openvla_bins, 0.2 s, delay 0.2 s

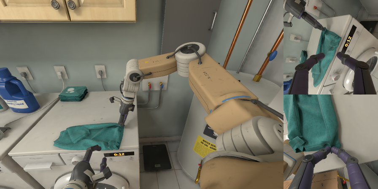R -103 153 607, -24 84 48, 25 -43 87, 0, tips 0 -7 147, 0 8 148. L -155 232 434, 5 -6 100, 42 91 3, 30, tips 0 23 146, 0 -23 147. Base. Head -45 31. Camera 499, 0 -85 -52

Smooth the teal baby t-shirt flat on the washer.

128 135 127 125 128 128 0 128 128 128 128 128 128 128 128 128 128 128 128 60 128 128 128 128 128 128 128 128 128 128 128
